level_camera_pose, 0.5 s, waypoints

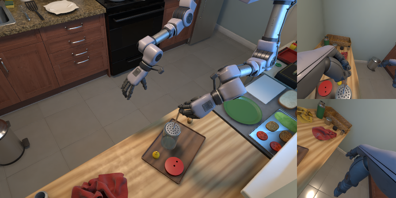R -13 738 720, 0 100 0, -80 0 -60, 96, tips 15 -12 123, 26 105 124, 5 106 125, -16 106 122, -40 102 103. L 190 638 549, -56 71 44, 62 0 79, 1, tips 14 -37 124, 21 -53 125, 5 -54 126, -11 -48 122, -29 -50 109. Base. Camera 998, 5 74 67, 100 -7 0
R497684430500600500420500440096t500500500i500500500m500500500r500500500l500500500 L547660387444571544562500579001t500500500i500500500m500500500r500500500l500500500 B500500500

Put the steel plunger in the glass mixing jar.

L547679387444571544562500579000t501488496i500505498m500506498
